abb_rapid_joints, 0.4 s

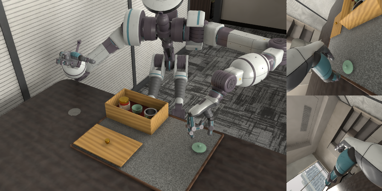R joints 47 49 9 128 45 -19 92, 706 -304 1150, 51 85 14, 75 -53 41, 119, tips 21 -14 152, 30 130 154, 6 130 155. L joints 127 63 -90 106 85 -47 -30, 810 270 881, 39 16 -91, -40 92 -1, 37, tips 21 -18 153, 22 -97 154, 9 -54 92. Torso joints 272. Camera 1836 263 1760, -81 -19 -55, -21 98 -4
T_ROB_R: MoveAbsJ [47.3,49.5,9.1,127.9,44.9,-19.1,92.5], vmax, fine, tool0;
T_ROB_R: g_MoveTo 119.0;
T_ROB_R: Set_thumb [21.3,-13.6,151.9];
T_ROB_R: Set_index [29.9,129.6,153.6];
T_ROB_R: Set_middle [5.7,130.2,154.5];
T_ROB_L: MoveAbsJ [127.2,63.4,-89.5,106.4,85.1,-47.2,-29.7], vmax, fine, tool0;
T_ROB_L: g_MoveTo 37.1;
T_ROB_L: Set_thumb [21.5,-18.0,152.8];
T_ROB_L: Set_index [21.7,-97.1,154.4];
T_ROB_L: Set_middle [8.7,-54.0,92.3];
Set_torso [272.4];

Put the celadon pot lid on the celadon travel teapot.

T_ROB_R: MoveAbsJ [47.4,49.4,9.0,127.8,44.9,-19.1,92.5], vmax, fine, tool0;
T_ROB_L: MoveAbsJ [125.8,63.3,-89.8,106.5,83.6,-45.9,-29.1], vmax, fine, tool0;
T_ROB_L: g_MoveTo 33.7;
T_ROB_L: Set_thumb [21.5,-21.5,152.8];
T_ROB_L: Set_index [21.7,-94.1,154.4];
T_ROB_L: Set_middle [8.7,-54.0,92.5];
